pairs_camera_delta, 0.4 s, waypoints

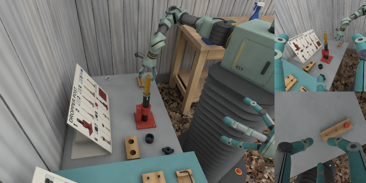R 42 -109 1166, -30 68 67, 72 -30 62, 61, tips 0 -26 147, 23 13 146, -55 32 147. L 294 89 538, -67 -44 59, 67 -70 23, 142, tips 0 82 147, 71 -41 147, -71 -41 147. Base. Camera 799, 3 -75 -66

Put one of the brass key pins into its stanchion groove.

R: position x=+0 y=+10 z=+41 rotation rx=+2.2 ry=-2.3 rz=-2.6 grip=-1 thumb thumb_x=+0 thumb_y=-1 thumb_z=-1 index index_x=+0 index_y=+0 index_z=+0 middle middle_x=+1 middle_y=-1 middle_z=+1 | L: position x=+0 y=+0 z=+0 rotation rx=+0.1 ry=+0.0 rz=+0.0 | base forward=+0 left=+0 turn_left=+0.0
